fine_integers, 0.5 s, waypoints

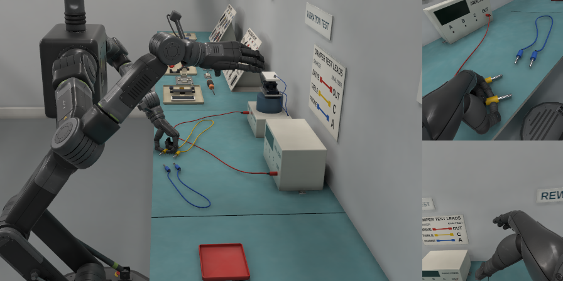R 452 -379 484, 49 63 -61, 87 -29 39, 96, tips 15 -12 123, 21 106 124, 4 106 125, -13 107 122, -28 104 102. L 270 184 -4, -15 -35 -93, -91 41 0, 2, tips 18 -33 106, 18 -57 107, 7 -43 73, -10 -40 65, -21 -39 58. Base. Camera 245 -1728 823, 10 92 -37, 100 -10 2
45211,-37856,48426,-20185,-17515,-12924,9600,1494,-1203,12307,2111,10564,12424,394,10632,12533,-1255,10667,12163,-2815,10435,10223,27016,18423,-426,15266,-23506,3012,169,1779,-3343,10587,1848,-5696,10742,655,-4329,7304,-1011,-4000,6484,-2143,-3918,5820,0,0,0

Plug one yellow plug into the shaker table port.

45232,-37843,48428,-20181,-17501,-12923,9600,1492,-1200,12307,2112,10562,12425,393,10631,12533,-1256,10666,12164,-2816,10434,10224,26997,18467,1193,15264,-23502,3013,0,1809,-4179,10175,1964,-4828,10310,661,-4338,6716,-1004,-4000,5898,-2100,-3996,5352,-3,2,2
